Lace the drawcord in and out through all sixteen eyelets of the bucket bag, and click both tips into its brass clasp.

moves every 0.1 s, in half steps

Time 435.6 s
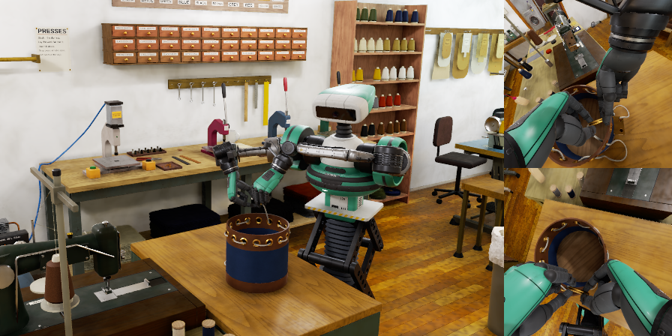C515 R505651707585553498452576456000t515537624i516555626m506545563r490543556l478542551e475631802 L511651699500596528579483558000t515463624i517444626m506456569r490460561l479460555e615604683

hold
Lm500500497r500499497l500499498
hold
hold
Rt501506498i501494498 Lm500500497r500499498l500499498
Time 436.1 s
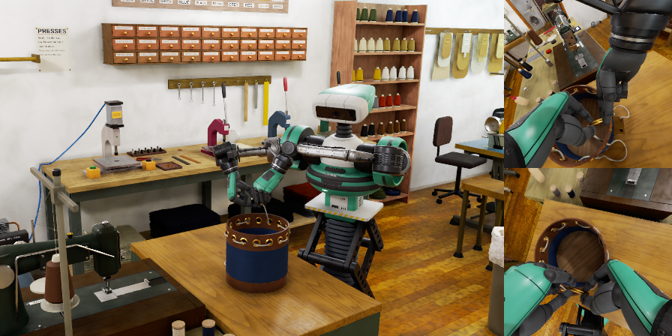C515 R505651707585553498452576456000t515537624i516555626m506545563r490543556l478542551e475631802 L511651699500596528579483558000t515463624i517444626m506456565r490459558l478459552e615604683

Rt501500500i500499500
Rt500499500i500501500
Rt500499500i500502500 Lm500499499r500498499
Rt500498500i500502500
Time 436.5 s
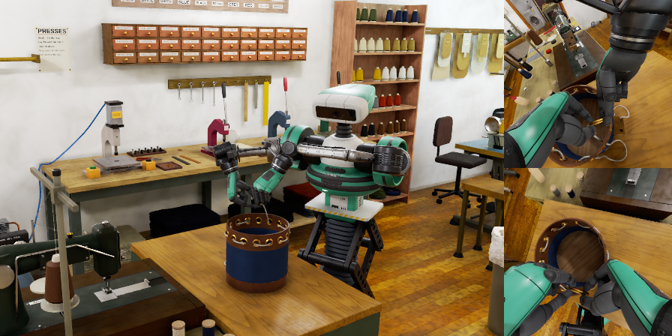C515 R505651707585553498452576456002t514535625i516557626m506545563r490543556l478542551e475631802 L511651699500596528579483558000t515463624i517444626m506456563r490458556l478458551e615604683

Rt500498500i499503500
Rt500495500i499506500m500498503r500498503l500499503
Rm500498505r500497504
Rt501498500m500499508r500499505l501498506
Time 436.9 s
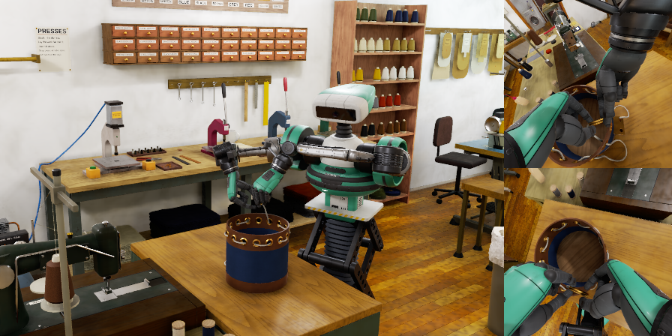C515 R505651707585553498452576456007t514531625i515562626m506543566r490541558l478541553e475631802 L511651699500596528579483558000t515463624i517444626m507455563r490457556l478458551e615604683

Rr500499503l500499503
Rm500500505r500500502l500500503
Rr500500502l500500502
Rm500500502r500500502
Rm500501502r500500502
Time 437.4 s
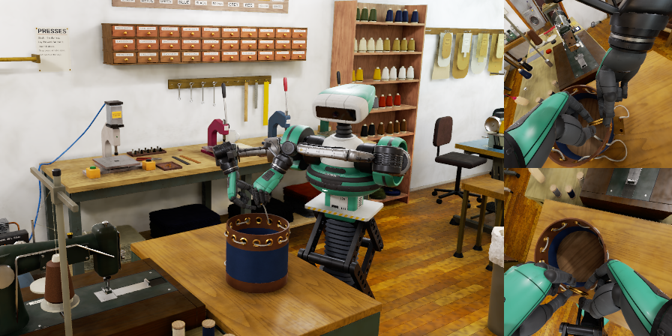C515 R505651707585553498452576456008t515531625i515564626m506543573r490541563l478540558e475631802 L511651699500596528579483558000t515463624i517444626m507455563r490457556l478458551e615604683

R494496501r500500502l500500501
R484490501r500500502
R478486503501502498500r500500502 L500500500
R476488505503504500500l501499501 L500504497503502500500
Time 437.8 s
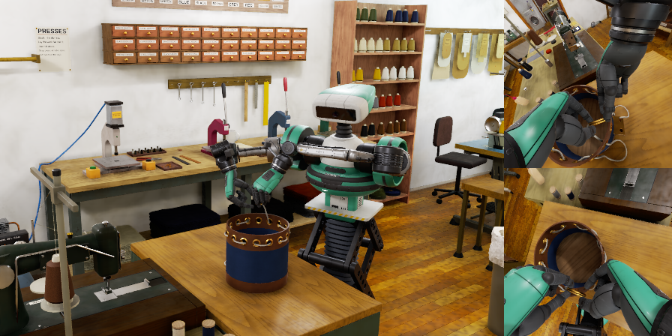C515 R502650707585553498452576457008t515531625i515564626m506544574r490541565l478540558e474630801 L511651699500596528579483558000t515463624i517444626m507455563r490457556l478458551e615604683

R484502511507510498500 L497514490506512499500t502490497
R499520522515518494500e499498522 L496526482507526498500
R510540530522526491500e499500532 L493538477510536497500
R514548531523530490500 L491546478510544500500
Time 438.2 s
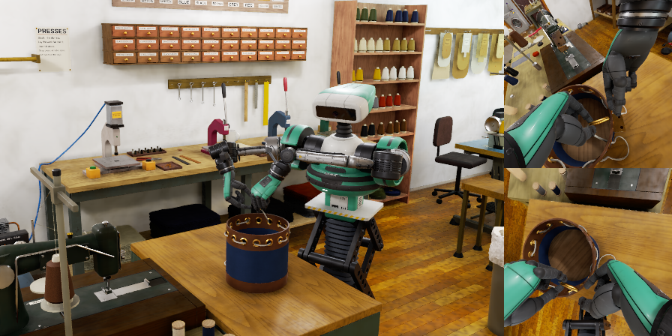C515 R501653710586550492450581470008t515531625i515564626m506544574r490541566l479539559e474630806 L511656696507594533588479543000t516463624i517444626m507455563r490457556l478458551e614610682

R515554526523530490500 L492550484509548504500
R517554518520530490500 L494548491510548507500
R517548510516526492500 L495540496508540506500
R514534508511520496500 L498530499506528505500
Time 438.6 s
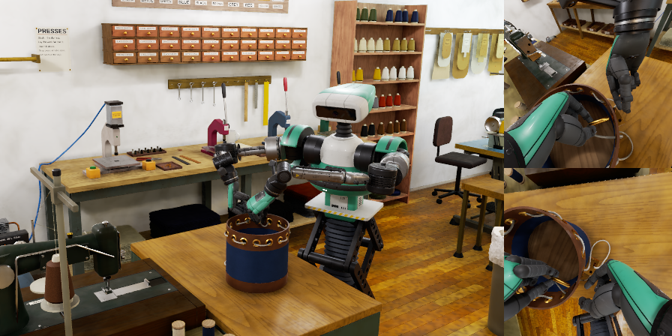C515 R505664714587546480452588493008t515531625i515564626m506544574r490541566l479539559e474632811 L510666694515592536597480511000t516463624i517444626m507455563r490457556l478458551e610621682

R509518504507512498500 L500518500505516504500
hold
L502500501499502502500
R500500500
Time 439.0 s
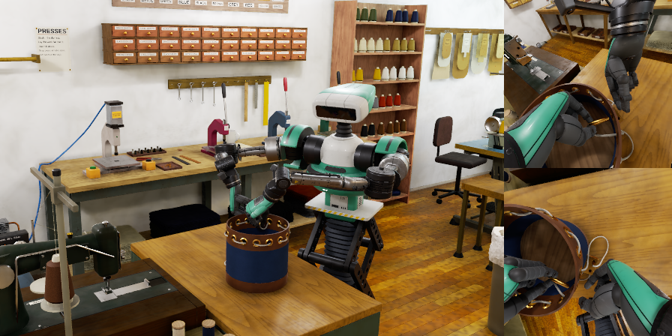C515 R506667714586545477453588499008t515531625i515564626m506544574r490541566l479539559e475632812 L510668694516592536598482503000t516463624i517444626m507455563r490457556l478458551e609624683

hold
L502500501503496500500
R500500500500498500500 L500502503504492501500
R501500498 L501502508506490502500
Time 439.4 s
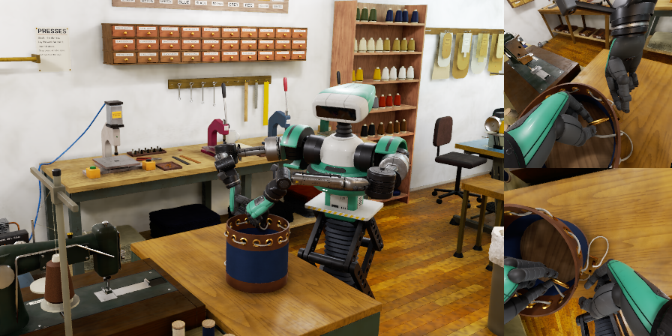C515 R506667714586545477453588498008t515531625i515564626m506544574r490541566l479539559e475633812 L510668694515592537598482505000t516463624i517444626m507455563r490457556l478458551e610624682

R504500495 L501502516504492501500
R505502494 L500500523
R506502495 L501500526500498500500e504490498
R506502495 L499498527
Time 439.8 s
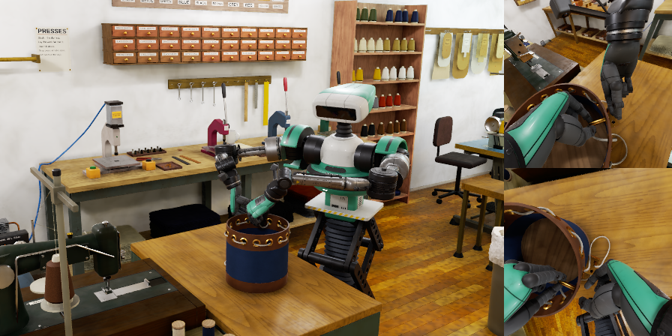C515 R507667713586545478453588498008t515531625i515564626m506544574r490541566l479539559e475633810 L510669699513591540598482509000t516463624i517444626m507455563r490457556l478458551e611624682

R506502495 L499498527
R504500495 L499500522
R501500498 L500500510
hold
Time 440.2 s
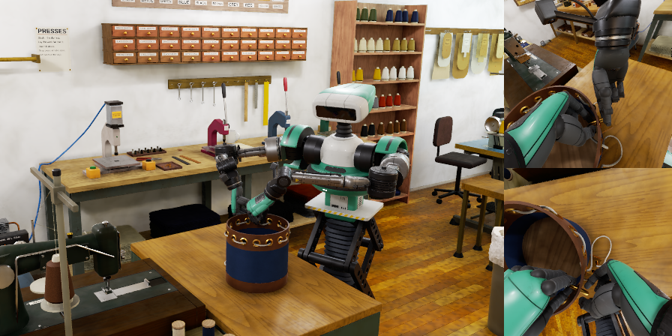C515 R507668712586545478453588498008t515531625i515564626m506544574r490541566l479539559e475633809 L509669703513591540598482509000t516463624i517444626m507455563r490457556l478458551e611623682

hold
hold
Lt503491497
hold
hold
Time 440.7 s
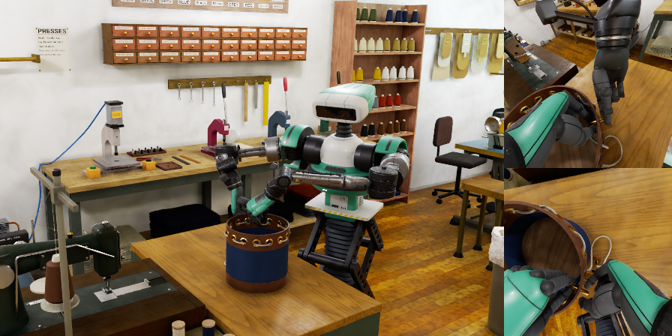C515 R507668712586545478453588498008t515531625i515564626m506544574r490541566l479539559e475633809 L509669703513591540598482509000t517463624i517444626m507455563r490457556l478458551e611623682

R503500500t500503500i501496500
R503502500t500505500i501494500
Rt500505500i501494500
Rt500505500i501493500
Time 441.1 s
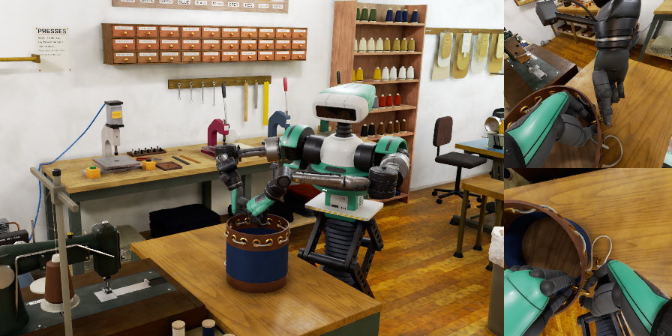C515 R508668712586545478453588498003t515534625i516560626m506544574r490541566l479539559e475633809 L509669703513591540598482509000t517463624i517444626m507455563r490457556l478458551e611623682

Rt500505500i501494500
Rt500505500i501493499
Rt500503499i500495498
Rt501508497i501491496m500500498r500500499l500500499
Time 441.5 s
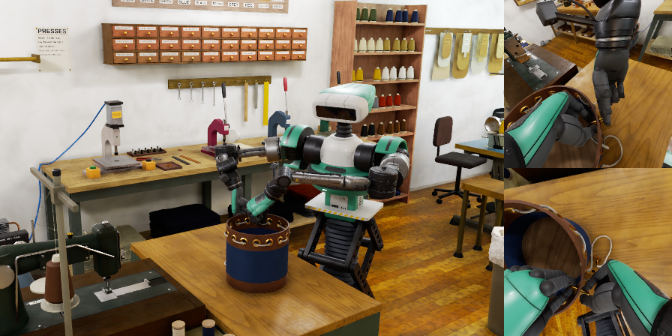C515 R508668712586545478453588498000t515536625i516556626m506544574r490541566l479539559e475633809 L509669703513591540598482509000t517463624i517444625m507455563r490457556l478458551e611623682

Rt501513495i502487495m500500497r500500497l500500497 Lt501490497
Rl501500497
Rm500500497r500500497
Ri502487495m500500497r500500497l501501498
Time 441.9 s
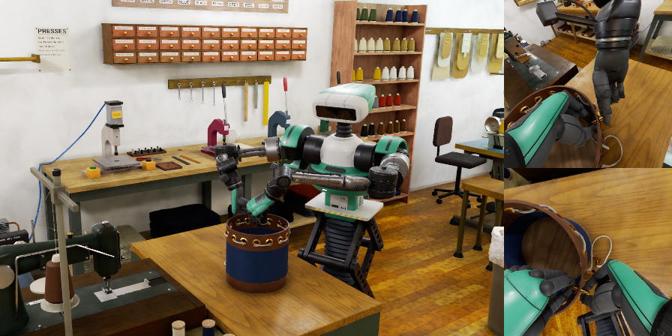C515 R508668712586545478453588498000t515538624i517555626m506544571r490540563l479539556e475633809 L509669703512591540598482509000t517463624i517444625m507455563r490457556l478458551e611623682

Rt500509497i501490496m500500498r500500498l500500498
Rt500503499i500497499m500500501r500500501l499500500
Rt500499500i500501500m500500502l500499501
Rt500499500i500502500
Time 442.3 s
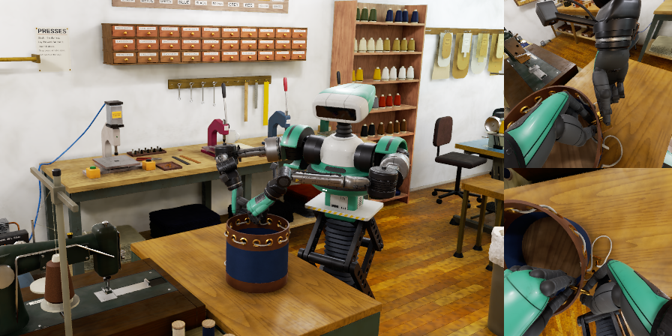C515 R508668712586545478453588498000t515537624i516555626m506544570r491540562l479539555e475633809 L509669703512591540598482509000t517463624i517444625m507455563r490457556l478458551e611623682

Rt500498500i500502500
Rt500498500i500502500
Rt500496500i500505500m500500501r500500501l500500501
Rt500497500m500500502r500500502l500500502 Lt500490497i501510496
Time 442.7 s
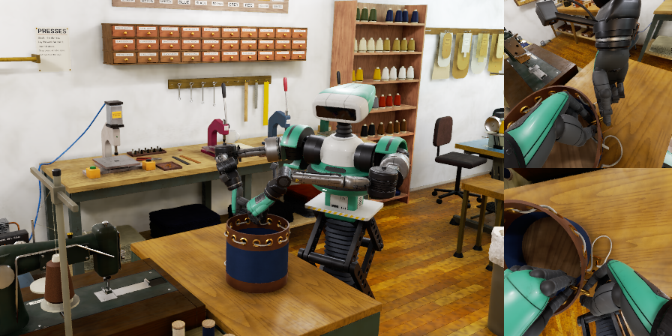C515 R508668712586545478453588498001t515535624i516558626m506544571r491540563l479539556e475633809 L509669703513591540598482509000t517463624i517444625m507455563r490457556l478458551e611623682

Ri499503500
Rm500500502r500500502l500500502
hold
hold
R497500500l500500501
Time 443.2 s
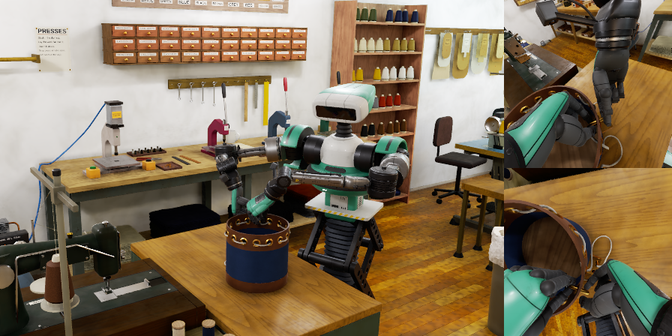C515 R508668712586545478453588498006t515532624i515562626m506544574r491540566l479539559e475633809 L509669703513591540598482509000t516463624i516444625m507455563r490457556l478458551e611623682

hold
hold
R500500500
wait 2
Rt500503500i501496500
Rt500505500i501494500
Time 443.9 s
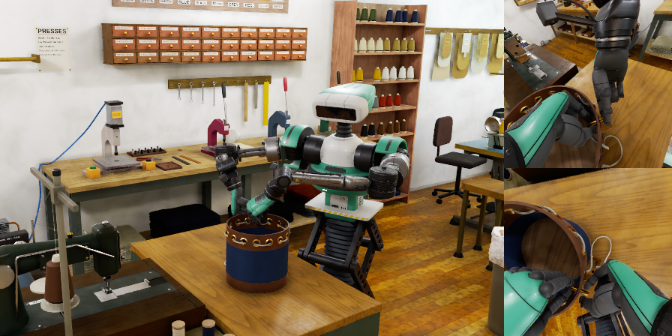C515 R507668712586545478453588498005t515533624i515561626m506544574r491540566l478539560e475633809 L509669703513591540598482509000t516463624i516444625m507455563r490457556l478458551e611623682

Rt500505500i501493500
Rt500505500i501493500
Rt500502499i500496499
Rt501507498i501492497m500500499r499500499l500501499
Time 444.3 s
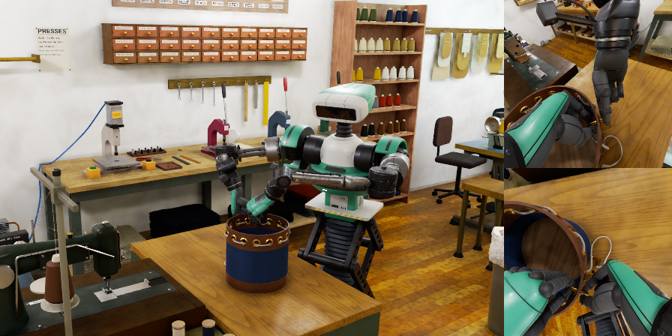C515 R507668712586545478453588498000t515536625i516556627m506544574r491540566l478539560e475633809 L509669703513591540598482509000t516463624i516444625m507455563r490457556l478458551e611623682

Rt501512496i502488495m500500497r499500497l501500497
Rt501513495i502488495l501501497
Rt501514495i502487495m500500497r500500497
Rm500500497r500500497l501501497
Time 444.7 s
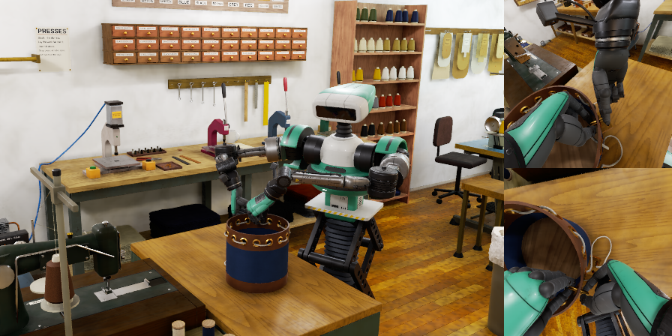C515 R507668712586545478453588498000t515537624i516555626m507544571r490540563l479540557e475633809 L509669703512591540598482509000t516463624i516444625m507455563r490457556l478458551e611623682

Rt501513496m500500497
Rm500500497r500500497
Rm500500497r500501497l500500498
Lt500492498i501507498
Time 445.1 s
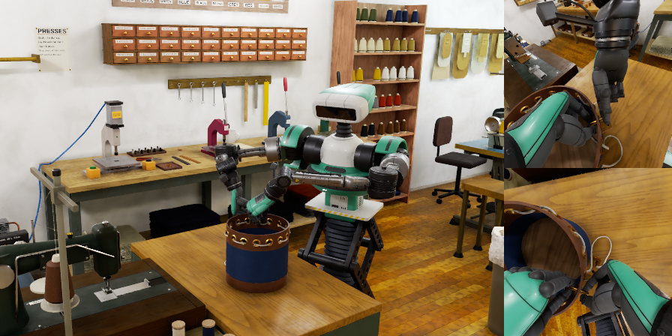C515 R507668712586545478453588498000t515537624i516555626m507544567r490540559l479540554e475633809 L509669703513591540598482509000t516463624i516444625m507455563r490457556l478458551e611623682

Rm500500497r500501497l500500498 Lt500497499i500502499
Lt500501500i500499500
Li500499500
Rm500501498r500501499l500501499 Lt500502500i500498500
Lt500502500
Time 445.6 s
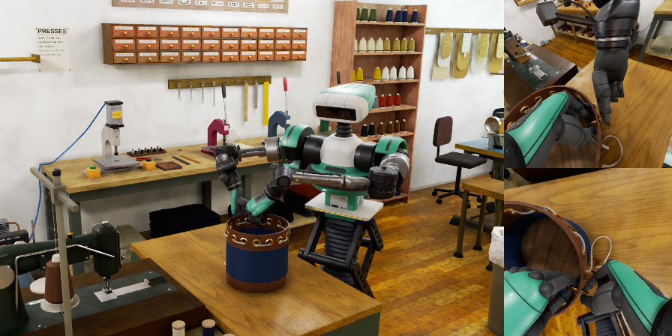C515 R507668712586545478453588498000t515537624i516555626m507544565r490541557l479540552e475633809 L509669703513591540598482509001t516465625i516443625m507455563r490457556l478458551e611623682

Lt500503500i499497500
Rm500500499r499501499l500501499 Lm500500502r500501502l500501501
Lt500501500m500500504r500504503l501503503
Li500499500m500501504r500501505l500501504
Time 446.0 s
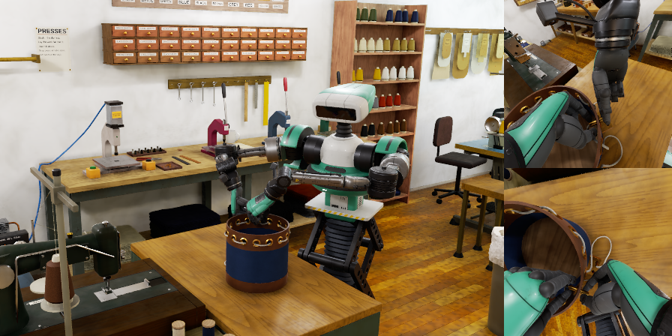C515 R507668712586545478453588498000t515537624i516555626m507545563r490542556l478542551e475633809 L509669703513591540598482509006t516468625i516440625m507455564r490457557l478459551e611623682

Li500499500m500501507r500501504l500501503
Lm500500505r499499505l500501506
R499498502 L500498500r500501505
R497498510 L500494497m500500502
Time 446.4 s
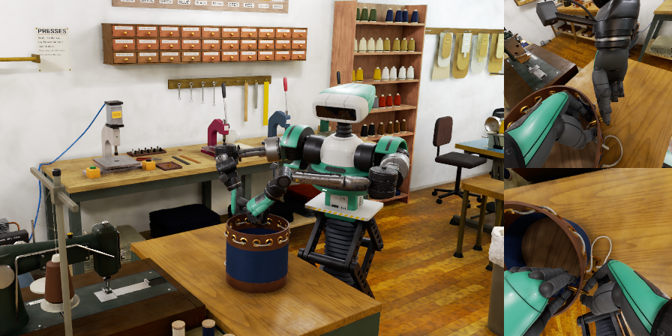C515 R507668712586545478453588498000t515537624i516555626m507545563r489542556l478542551e475633809 L509669703513591540598482509006t516468625i516439625m507456571r490459563l478461558e611623682

R497498520 L500492493m500500502r500500502
R498496526 L500490490r500500501
R497496528 L500490490m499500502
R495494526 L500488490l501500500
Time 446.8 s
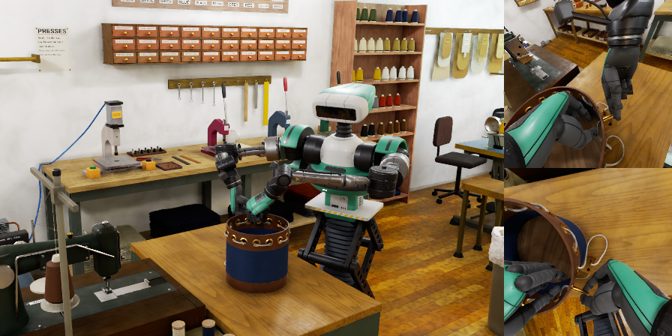C515 R507668717586545477453588498000t515537624i516555626m507545563r489542556l478542551e475632814 L509667701512591540598482510006t516468625i516439625m507456573r490460565l478461559e611623682

R495492524 L499488492
R497494523 L499486492
R501498521 L499486494m500500501
R502498514 L500492497
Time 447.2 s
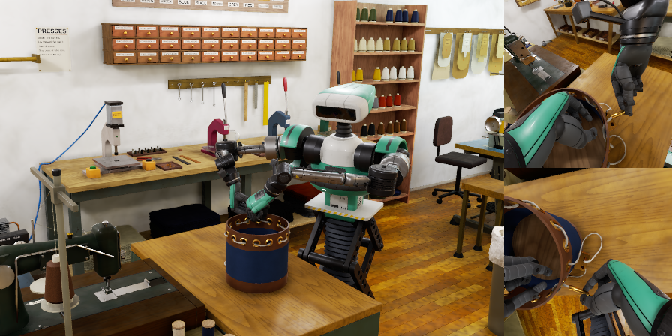C515 R506667722586545477453588498000t515537624i516555626m507545563r489542556l478542551e475631819 L509665699512591540598482510006t516468625i516439625m506456574r490460566l479461559e611622682

hold
R500500500
hold
hold
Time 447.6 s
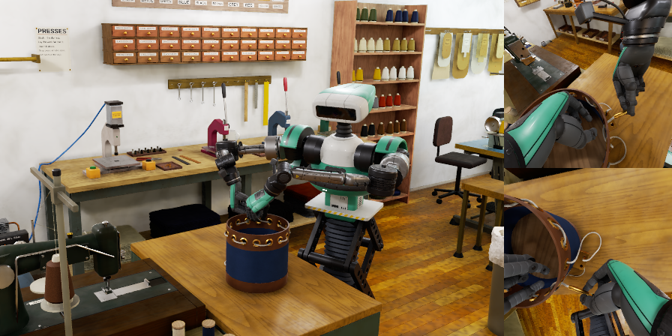C515 R506667723586545477453588498000t515537624i516555626m507545563r489542556l478542551e475631820 L509664699512591540598482509006t516468625i516439625m506456574r490460566l479461559e611622682

hold
hold
R501494516 L500498500t500502500i500498500
R501488531
